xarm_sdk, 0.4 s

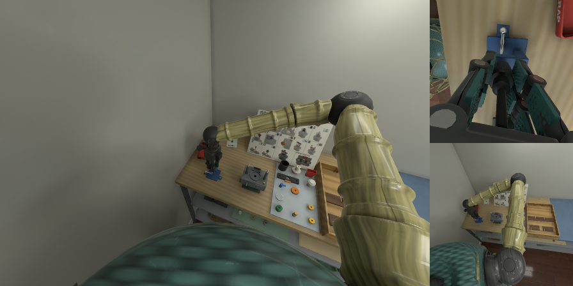R 600 39 988, 0 0 -100, 85 -53 0, 25. Base. Head 3 46. Camera 131 4 1657, 69 3 -72, 5 -100 0
arm.set_servo_cartesian([600.0, 38.9, 988.5, 179.9, -0.3, 58.3])
arm.set_gripper_position(188)
base.move(0.0, 0.0, 0.0)
head.move(2.8, 45.9)

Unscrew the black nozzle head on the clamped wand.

arm.set_servo_cartesian([600.3, 37.6, 988.3, 179.9, 0.2, 104.9])
arm.set_gripper_position(0)
base.move(0.1, 0.0, 0.0)
